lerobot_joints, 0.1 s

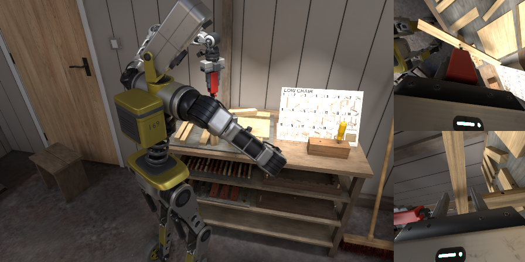R joints 35 43 -76 106 52 14 -97, 424 16 961, 47 88 3, 2 3 -100, 50. L joints 120 26 -101 103 -62 86 150, 388 61 1138, 0 -2 -100, 97 -23 0, 42. Torso joints 463. Base. Camera -480 -765 1620, 57 63 -53, 72 -69 -4
{"right_j1.pos": 35.2, "right_j2.pos": 42.7, "right_j3.pos": -75.9, "right_j4.pos": 106.2, "right_j5.pos": 51.7, "right_j6.pos": 14.3, "right_j7.pos": -96.5, "right_grip.pos": 45, "left_j1.pos": 120.4, "left_j2.pos": 26.3, "left_j3.pos": -101.2, "left_j4.pos": 103.2, "left_j5.pos": -62.5, "left_j6.pos": 86.0, "left_j7.pos": 150.2, "left_grip.pos": 38, "t1.pos": 463.5, "forward.pos": 0.0, "left.pos": 0.0, "turn_left.pos": 0.0}

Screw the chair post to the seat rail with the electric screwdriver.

{"right_j1.pos": 34.7, "right_j2.pos": 48.6, "right_j3.pos": -78.3, "right_j4.pos": 109.0, "right_j5.pos": 50.6, "right_j6.pos": 18.7, "right_j7.pos": -92.7, "right_grip.pos": 45, "left_j1.pos": 120.5, "left_j2.pos": 26.3, "left_j3.pos": -101.1, "left_j4.pos": 103.2, "left_j5.pos": -62.4, "left_j6.pos": 86.1, "left_j7.pos": 150.2, "left_grip.pos": 29, "t1.pos": 463.6, "forward.pos": 0.0, "left.pos": 0.0, "turn_left.pos": 0.0}
